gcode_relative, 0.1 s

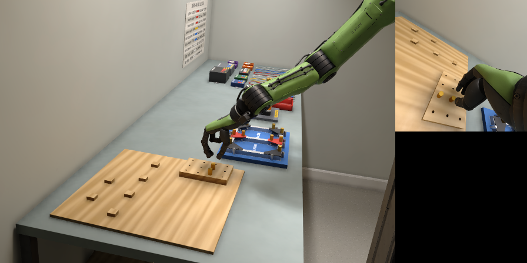R 397 -508 78, 0 -1 -100, 30 -95 1, 14, tips 15 32 124, 24 62 125, 6 61 125, -10 40 66. Base. Camera 1280 227 592, -69 -63 -36, -70 72 7

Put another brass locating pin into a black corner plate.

G91 G1 X0.8 Y0.5 Z-1.6 A0.0 B0.0 C0.0 S14.7
